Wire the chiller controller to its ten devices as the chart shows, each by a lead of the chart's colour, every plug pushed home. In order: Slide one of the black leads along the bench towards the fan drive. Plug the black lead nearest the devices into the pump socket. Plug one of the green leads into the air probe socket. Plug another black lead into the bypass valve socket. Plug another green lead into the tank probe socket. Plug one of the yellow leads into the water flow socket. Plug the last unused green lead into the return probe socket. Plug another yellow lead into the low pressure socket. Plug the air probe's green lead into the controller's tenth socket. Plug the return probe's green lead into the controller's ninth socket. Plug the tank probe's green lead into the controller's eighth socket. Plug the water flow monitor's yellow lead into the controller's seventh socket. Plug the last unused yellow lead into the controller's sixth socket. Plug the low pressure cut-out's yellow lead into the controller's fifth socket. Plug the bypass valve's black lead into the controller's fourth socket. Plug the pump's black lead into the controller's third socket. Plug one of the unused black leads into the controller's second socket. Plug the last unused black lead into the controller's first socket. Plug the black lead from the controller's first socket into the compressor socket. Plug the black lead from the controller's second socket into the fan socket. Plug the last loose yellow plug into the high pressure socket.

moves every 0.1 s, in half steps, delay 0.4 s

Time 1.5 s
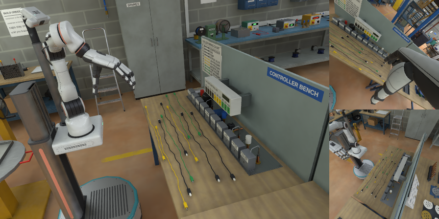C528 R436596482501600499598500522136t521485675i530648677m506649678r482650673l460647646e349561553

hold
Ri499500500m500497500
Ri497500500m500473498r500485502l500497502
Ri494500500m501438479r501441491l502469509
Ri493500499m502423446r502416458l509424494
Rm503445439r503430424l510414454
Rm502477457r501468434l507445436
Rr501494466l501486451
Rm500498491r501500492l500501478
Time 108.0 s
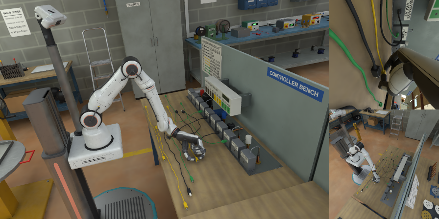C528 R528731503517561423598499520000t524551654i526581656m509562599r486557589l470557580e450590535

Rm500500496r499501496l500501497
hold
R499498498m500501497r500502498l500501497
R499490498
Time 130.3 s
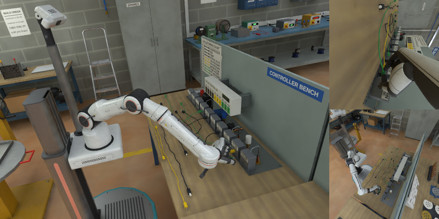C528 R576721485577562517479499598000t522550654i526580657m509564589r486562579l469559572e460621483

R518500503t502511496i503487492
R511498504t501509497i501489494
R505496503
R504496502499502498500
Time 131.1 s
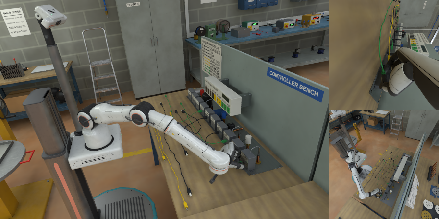C528 R585724483577561516480500598000t521550654i526580657m509564589r486562579l469559572e463632482

Rt501513495i503485491
Rt502515494i504483490
Rt502517493i504481489
Rt502519491i501481487
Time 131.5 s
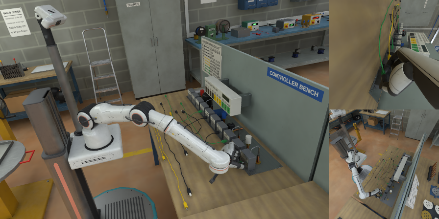C528 R585724483577561516480500598000t521550654i526580657m509564589r486562579l469559572e463632482

Rt504517492i496487492
Rt506519491i503480487
Rt506520491
hold
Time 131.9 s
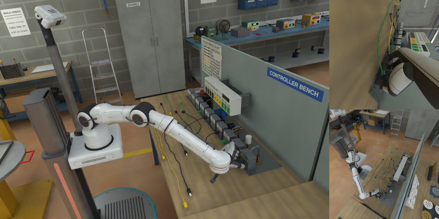C528 R586725483577561516480500598000t519551654i527579657m509564589r486562579l469559572e464633482

R503496500
R506496500
R510496502
R513498502
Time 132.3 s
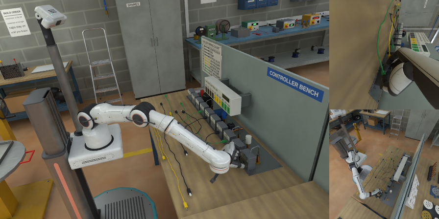C528 R586724483577561516480500598000t519551654i528579657m509564589r486562579l469559572e464633482

R514498501
R515496502
R518496503
R518496503
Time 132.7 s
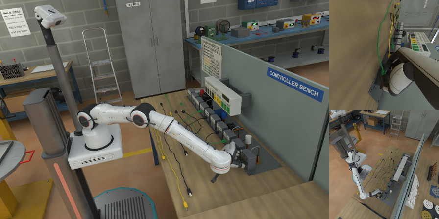C528 R587725484577561516480500598000t520551654i528579657m509564589r486562579l469559572e464635483

R513498502
Rt507520490i503480488
hold
hold
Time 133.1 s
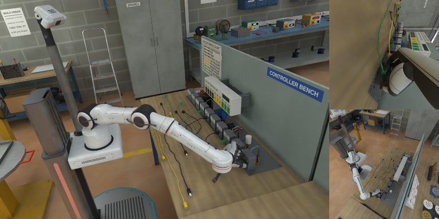C528 R588724484577561516480500598000t520551654i528580656m509564589r486562579l469559572e465637483

hold
R503498500
R497498500t505515494i503484492
Rt502505498i501494497
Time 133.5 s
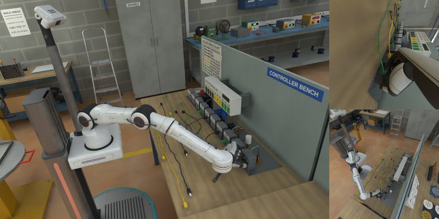C528 R589724484577561516480500598000t521551653i526580656m509564589r486562579l469559572e465637483

Rt500499500i500501500
Rt500498500
Ri500501500
R498498501
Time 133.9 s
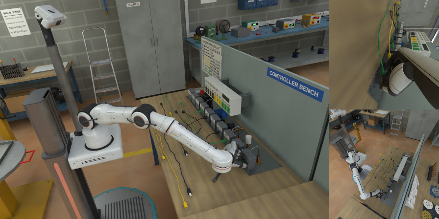C528 R589724484578561516480500598000t521551654i526580657m509564589r486562579l469559572e465636483

R496496501
R492488499
R487480498
R480468496i500500499
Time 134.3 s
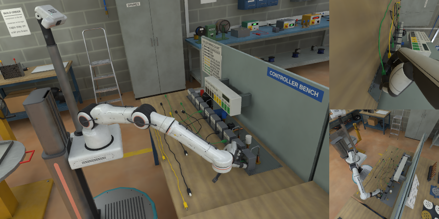C528 R589724484578561516480500598003t520549654i526582657m509564589r486562579l469559572e465636483

R475460495503504500500t500501500
R465458493507510505500t501502500i499502500m500499505r500498503l501498503
R455456491509516508500t502499500i499504500m500499508r500498504l500498505
R444450488512524508500t503494501i499507500m500499508r500497509l501497508
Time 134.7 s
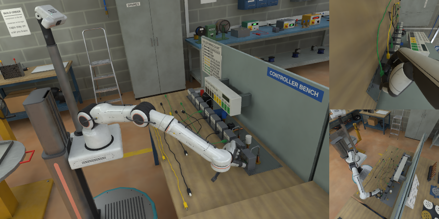C528 R586721483578561516480500598003t520549654i526582657m509564589r486562579l469559572e463631483

R436446484512530508500r500499506l501498507
R432452477511534506500t502496501m500500503l501500504
R431460473509534508500m500500503r500500503l501500502
R430472466508534509500m500500503l501500503
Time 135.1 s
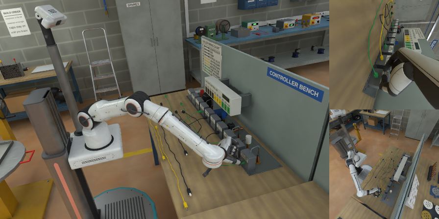C528 R577712481577563510493493600005t522548654i525586656m509562596r486559584l469557577e457613483

R430482460507536508500m500500503r500500503
R432490456507536508500m500500503r500500503l500500502
R432494453505534509500m500500503r500499502l500500501
R432494450502534509500m500500503r500499502
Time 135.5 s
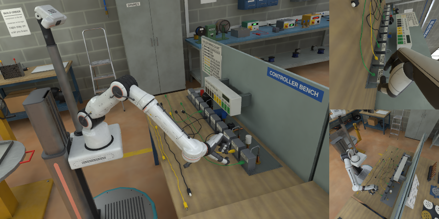C528 R563703473574567495520486597011t524544655i525590656m509562600r486558590l470556582e445594485

R431494449501536510500m500500503
R431494449501538510500
R431496449499536508500
R430498447498536510500
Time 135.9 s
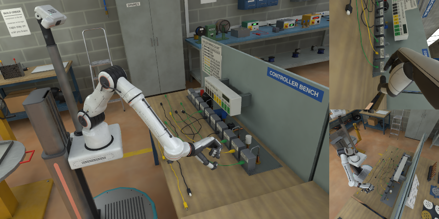C528 R548702462567571478546483587011t524544655i525590656m509562603r486558593l469556584e434584486

R430498444498536510500
R432502443499536511500
R433510444499536511500
R434518443501536513500
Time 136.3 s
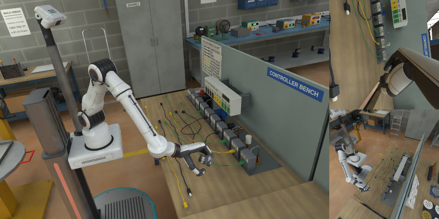C528 R532702449554575462569486571011t524544655i525590656m509562605r486558593l470556584e424576489

R439522445501534513500
R445524450501532513500
R456522459501526513500
R471516470501518510500
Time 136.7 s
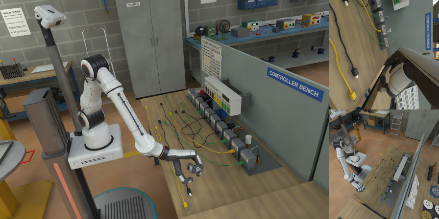C528 R516705437537579451586491550011t524544655i525590656m509562605r486558593l470556584e418572491

R483510480500510506500
hold
R499500498498502501500
hold
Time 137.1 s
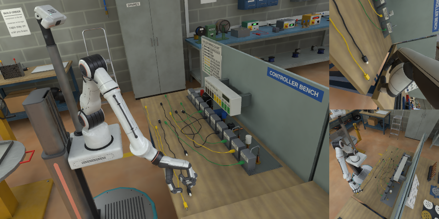C528 R505710427520583447595498533011t524544655i525590656m509562605r486558593l470556584e417572490

hold
hold
hold
hold
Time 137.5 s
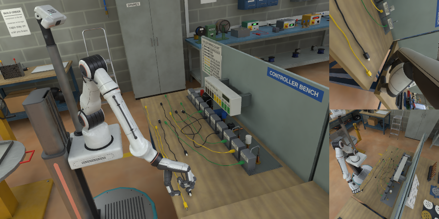C528 R504711426518583447595499530011t524544655i525590656m509562605r486558593l470556584e417572490

R500496500
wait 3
R500504503497500500500t500501499i500499499
R500508503493502498500t501504499i501496499m500500498r500500498l501500498
R501516502489504496500t500501500i500499500m499500500r500499500l501500500
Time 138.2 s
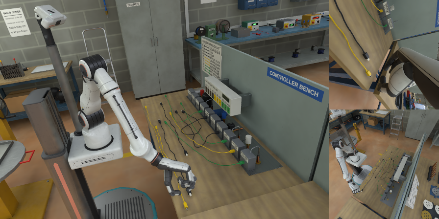C528 R504710426518583447595499530011t524544655i525590656m509562605r486558593l470556584e417572490

R501522502485506495500t500504499i500496499m500500498r500500498l500500498
R503530503479506494500t500499501i500501501m500500501r500500502l500500501
R501532502476508494500m500500501r500500501l500500501
R502534499476508494500
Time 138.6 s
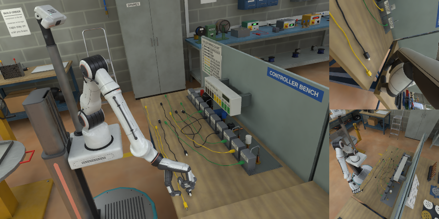C528 R504712426518581444596499529007t525546654i525588656m509562604r486558592l470556583e418573490

R500534500478506496500t500499500
R500530500482504497500
R500528500486504496500
R501528502490504498500
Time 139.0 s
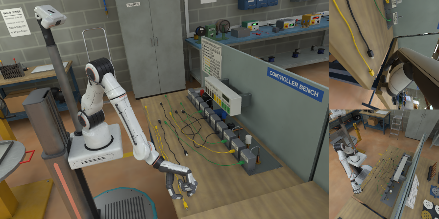C528 R505719425517570430597499523008t525546655i525588657m509562605r486557594l470556584e427578488

R498526501
R498522501
R498518501
R500512503
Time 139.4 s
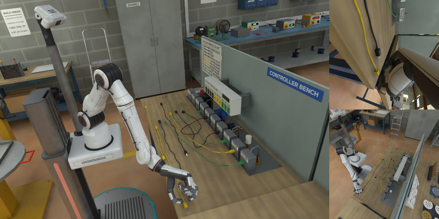C528 R505725424516562423598500520008t525545655i525588657m509562605r486557594l470556584e434584485

hold
hold
hold
R498500501
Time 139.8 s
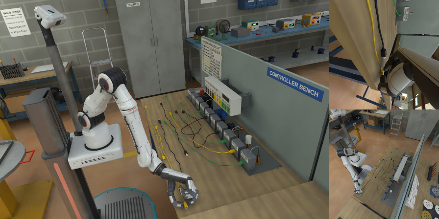C528 R505730424516561423598500520008t525545655i525588657m509562605r486557594l470556584e437588483

R498502501
R500502500
R500502500t500501500i500499500
R498502501t500505500i500495500
hold
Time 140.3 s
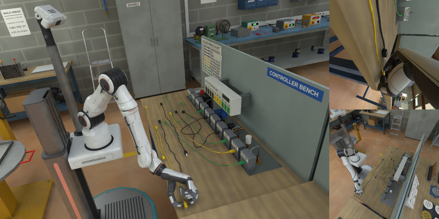C528 R505730424516561423598500520008t525545655i525588657m509562605r486557594l470556584e437588483

Ri500495500
Rt500503500i500495500
R497502500i500495500
Rt500499499i500498499
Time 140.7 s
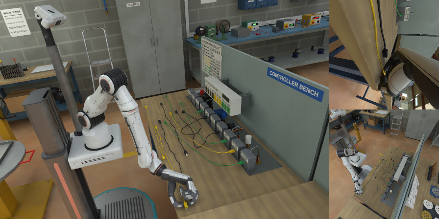C528 R505731424516561423598500520003t524549655i525585657m509562605r486557594l470556584e438588483

R497504500t502506496i502492495m500500498r500500498l500500498
Rt502514492i503485491m500500495r500500496l501500496
Rt503519491i504481489r500500496l501501496
Rm500500495r500500496l501501496
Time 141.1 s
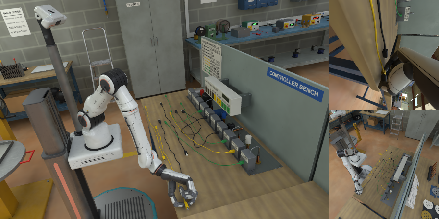C528 R505731424516561423598500520001t524550655i525583657m509562605r486557594l470556584e438588483

Rm500500496r500500496l501501496
Ri503481490m500500496r500500496
Rm500500496r500501496l500501497
Rm500500496r499501496l500501497
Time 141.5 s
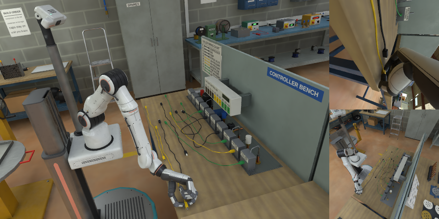C528 R505731424516561423598500520000t525552653i527581656m509562600r486557589l470556580e438589483

R498498501m500500496r499501496l500501497
R498494501m500501496r499501497l500501497
R498486501m500501497r500502497l500501498
R498472504499498498500t502514494i503486492m500501497l500501498
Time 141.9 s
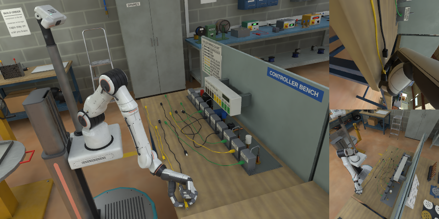C528 R505731424516561423598500520000t524552654i526581656m509562594r486558584l470558576e438589483

R499458508t501509496i502490495m500501497r500502497l500501498
R499448520500496497500t501507497i501492496m500502498
R502442536500492497500r499502499
R502436551499488496500i501491496l500500501
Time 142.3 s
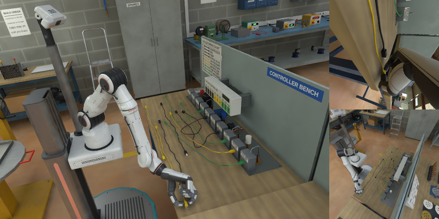C528 R505728425517561423598500521000t525552654i526581656m509563590r486559580l469559573e436586484

R504430563499484496500t501510495i502489494m500500501
R505426570498482494500t502512495i503487493
R507426571496482493500t502514494i503485492
R507426571498480491500t502516492i503483490
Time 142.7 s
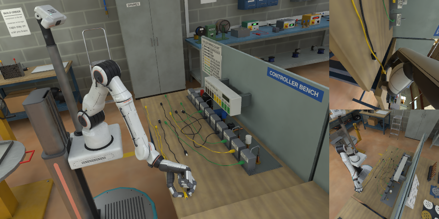C528 R506716432523560424596497526000t524551654i526581657m509565588r486561579l469560571e428577491

R508424573496480490500t503518491i503482489
R508426573496480490500
R512430575496478490500i504481489
R520438575496476490500
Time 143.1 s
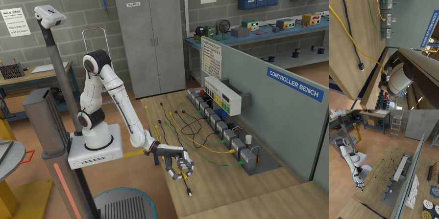C528 R508699448536557426592493540000t524551654i526581657m509565589r485561579l468560572e416568503

R532448576496476493500
R537460585498474494500
R532474591499472496500
R526486597500472497500
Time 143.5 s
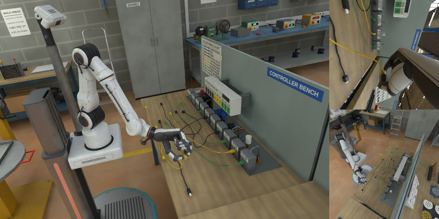C528 R512684464551551431583488554000t524551654i526581657m509565589r485561579l468560572e403563512

R522494598500472500500
R516498600501470502500
R512500601501470502500
R506500601501470502500
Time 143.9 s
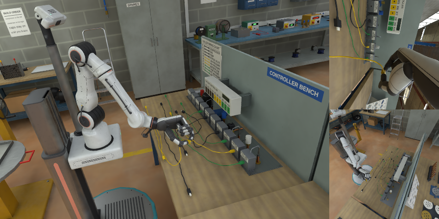C528 R520678484565549441572488569000t524551654i526581657m509565589r485561579l468560572e399562516

R503500601501470502500
R497498600501470502500
R494498603500470503500
R489500603500470503500
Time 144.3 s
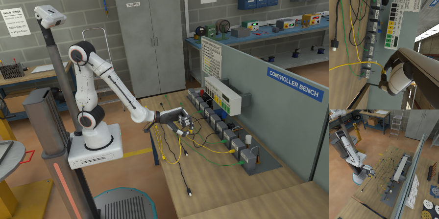C528 R523677507575549455556489582000t524551654i526581657m509565589r485561579l468560572e399561519

R486500600501470502500
R492500600501470502500
R503502598498470501500
R512512599500470503500
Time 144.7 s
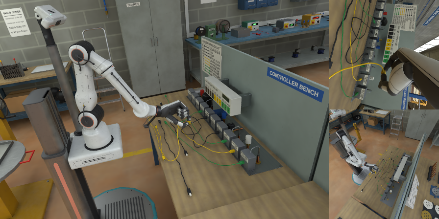C528 R522677530581550471539491592000t524551654i526581657m509565589r485561579l468560572e397561520

R515522599500470506500
R513534594498472507500
R511544589498474507500
R511554583498474510500
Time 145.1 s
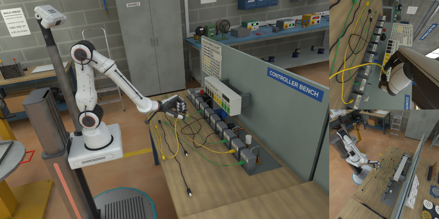C528 R523679552585551487519493598000t524551654i526581657m509565589r485561579l468560572e401562522

R513562579498476510500
R515566575498476510500
R518566575498478510500
R529562567498480507500
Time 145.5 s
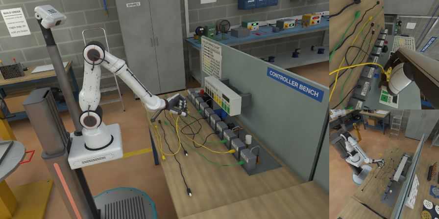C528 R526688572583556501501497600000t524551654i526581657m509565589r485561579l468560572e415566527

R543556558498482501500
R552546545500486500500
R553536533500490500500
R543522521500494497500
